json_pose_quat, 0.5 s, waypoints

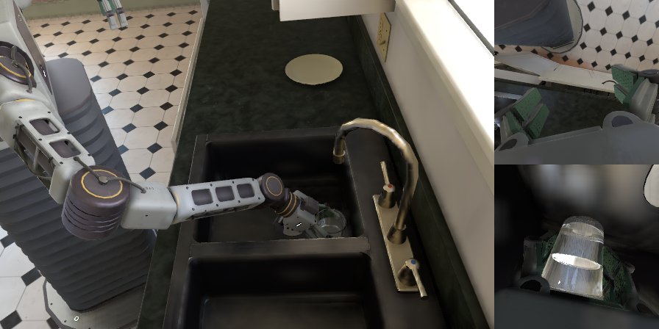R 636 -633 813, 62 -36 -70, 51 86 1, 75. L 350 127 1200, 0 0 -100, 0 100 0, 112. Camera 229 -1151 1702, 26 67 -69, 89 -44 -10
{"right": {"position": [0.636, -0.633, 0.813], "rotation": [0.377, 0.245, 0.888, -0.101], "gripper": 0.075}, "left": {"position": [0.350, 0.127, 1.200], "rotation": [0.001, 0.000, -1.000, -0.001], "gripper": 0.112}}

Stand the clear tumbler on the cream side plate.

{"right": {"position": [0.636, -0.633, 0.825], "rotation": [0.377, 0.245, 0.887, -0.101], "gripper": 0.065}}
